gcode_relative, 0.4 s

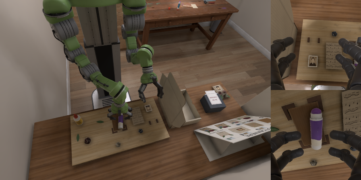R 523 5 90, 8 -2 -100, 23 97 0, 48, tips 18 -32 131, 18 32 131, -18 32 131, -18 -32 131. L 500 200 204, 67 2 -75, 3 -100 0, 86, tips 18 51 146, 18 -51 147, -18 -51 147, -18 51 147. Base. Camera 879 -49 899, -53 20 -82, 28 96 6

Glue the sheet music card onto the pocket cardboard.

T1 G91 G1 X3.4 Y0.4 Z-40.6 A0.0 B0.0 C-0.6 S47.3
T2 G91 G1 X0.0 Y0.0 Z0.0 A0.0 B0.0 C0.0 S86.0
